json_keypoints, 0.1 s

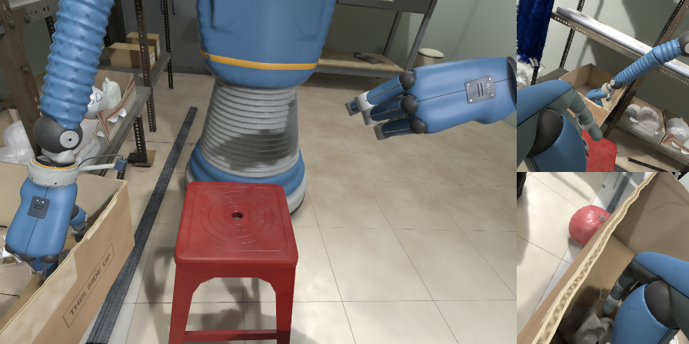R 710 -482 63, -30 -10 -95, 94 -21 -28, 44, tips 26 27 198, 27 123 200, 11 70 119, -19 65 106. L 663 162 478, -73 -36 -58, -47 88 4, 37, tips 28 -32 187, 28 -118 189, 11 -70 120, -18 -65 107. Camera 1213 -125 700, -80 12 -58, 7 99 11
{"right": {"points": [746.7, -469.4, 176.7, 680.4, -475.0, 71.8, 740.4, -488.6, 54.1], "thumb": [26.3, 26.6, 198.2], "index": [26.6, 122.8, 199.9], "middle": [10.8, 70.0, 119.4], "ring": [-18.5, 65.0, 106.1]}, "left": {"points": [749.5, 205.6, 548.2, 649.1, 186.7, 479.2, 675.9, 137.0, 477.0], "thumb": [28.2, -31.5, 187.4], "index": [27.9, -118.2, 189.1], "middle": [11.1, -69.8, 119.7], "ring": [-18.5, -64.7, 106.6]}}

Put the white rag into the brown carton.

{"right": {"points": [747.0, -467.1, 194.3, 680.5, -472.6, 89.5, 740.9, -486.3, 71.7], "thumb": [26.3, 26.7, 198.2], "index": [26.7, 122.7, 200.0], "middle": [10.8, 70.1, 119.6], "ring": [-18.5, 65.0, 106.3]}, "left": {"points": [749.7, 205.8, 548.0, 649.3, 186.8, 479.0, 676.1, 137.1, 476.8], "thumb": [28.1, -31.4, 187.4], "index": [27.6, -118.1, 189.1], "middle": [11.1, -69.8, 119.9], "ring": [-18.5, -64.7, 106.7]}}
